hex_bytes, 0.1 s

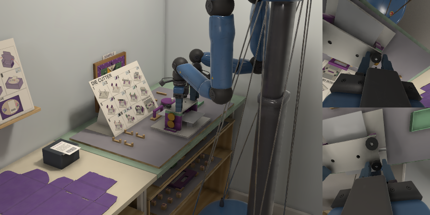R 186 854 2138, 0 100 0, 51 0 86, 34. L 99 855 1993, 0 100 0, -17 0 -99, 34. Base. Camera 1001, 0 39 92, 100 -1 0

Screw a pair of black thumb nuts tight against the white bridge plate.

8008008008017FF51FA3E800800800803800547A2B800800800
